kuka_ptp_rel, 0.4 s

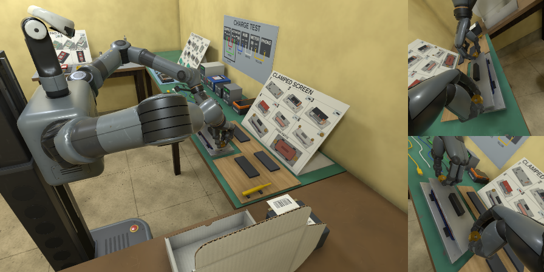R joints 109 64 -114 119 65 -34 63, 579 -62 853, 0 -1 -100, 86 51 -1, 19, tips 16 26 123, 25 62 124, 6 63 125, -13 42 57. L joints 91 75 -90 108 119 -43 -29, 573 138 854, 0 0 -100, -35 94 0, 19, tips 18 -29 123, 25 -64 124, 6 -65 125, -13 -42 57. Torso joints 503. Base. Camera 228 -766 1398, 30 78 -55, 93 -36 0

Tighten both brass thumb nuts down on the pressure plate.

R: PTP_REL {A1 -0.08, A2 -10.36, A3 4.70, A4 -1.29, A5 -0.15, A6 -31.75, A7 44.72}
R: GRIP(4.3)
L: PTP_REL {A1 -5.94, A2 -15.65, A3 12.15, A4 -24.41, A5 11.99, A6 -34.12, A7 -46.52}
L: GRIP(4.2)
